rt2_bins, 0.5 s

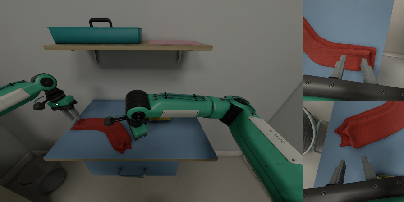R 462 79 901, 27 17 -95, 82 47 31, 38. L 568 408 901, 0 -26 -96, 14 96 -26, 36. Base. Head 0 33. Camera 143 3 1287, 84 0 -55, 0 -100 0

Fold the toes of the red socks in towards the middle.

0 209 71 134 121 141 75 112 85 27 130 161 118 55 133 128 128 128 128 128
